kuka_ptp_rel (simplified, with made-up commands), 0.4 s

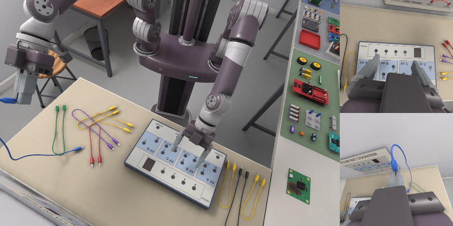R joints 24 14 13 78 34 30 -32, 614 -368 385, 78 -4 -62, -18 -97 -16, 3. L joints -7 13 36 87 43 13 -55, 570 88 164, 53 -23 -82, -39 -92 1, 90. Torso joints 712. Base. Camera 841 -3 806, -56 0 -83, -18 97 12

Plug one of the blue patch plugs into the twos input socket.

R: PTP_REL {A1 4.14, A2 -1.78, A3 -3.14, A4 -6.23, A5 10.34, A6 3.15, A7 -1.28}
R: GRIP(0.0)
